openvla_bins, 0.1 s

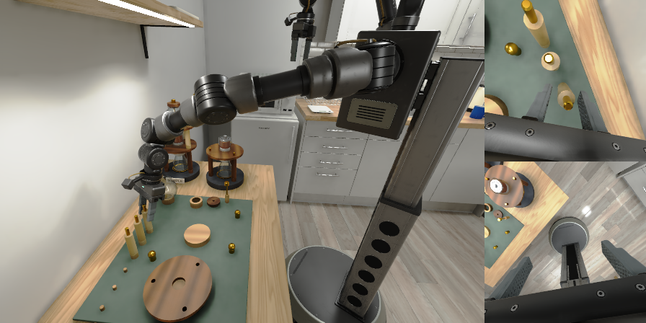R 239 -431 898, -3 88 47, 61 -35 71, 110. L -326 178 732, -22 94 24, -78 -32 54, 42. Base. Camera 1361, 3 -88 -47

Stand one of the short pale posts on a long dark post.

128 128 128 128 128 128 255 128 128 128 128 128 128 34 128 128 128
